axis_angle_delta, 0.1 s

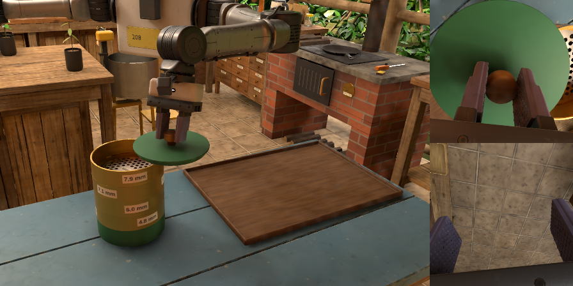R 520 -364 260, 2 1 -100, -32 -95 -2, 94. L 675 369 256, 31 2 -95, 5 -100 0, 29. Base. Camera 1329 708 589, -84 -32 -43, -37 93 4

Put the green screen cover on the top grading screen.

right position: 0.0 0.0 0.1
left position: 0.0 -5.4 0.0; rotation: -0.97 -0.14 -0.20 0.1; gripper: 0.0
base: 0.0 0.0 0.0
